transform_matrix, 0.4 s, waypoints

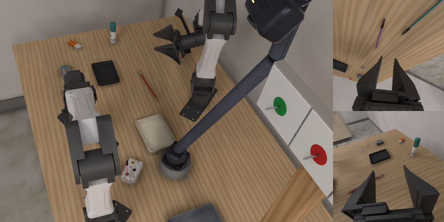R 302 -369 127, 78 49 -39, 56 -83 6, 75. L 262 107 69, 26 -15 -95, 25 97 -8, 32. Camera -208 590 999, 26 -59 -76, -86 -50 9
right matrix: 0.292 0.557 0.778 0.302 0.268 -0.828 0.492 -0.369 0.918 0.065 -0.391 0.127; gripper: 0.075
left matrix: -0.932 0.247 0.264 0.262 0.214 0.966 -0.145 0.107 -0.291 -0.079 -0.953 0.069; gripper: 0.032

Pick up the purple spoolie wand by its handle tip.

left matrix: -0.904 0.416 0.102 0.256 0.414 0.910 -0.038 0.056 -0.108 0.008 -0.994 0.040
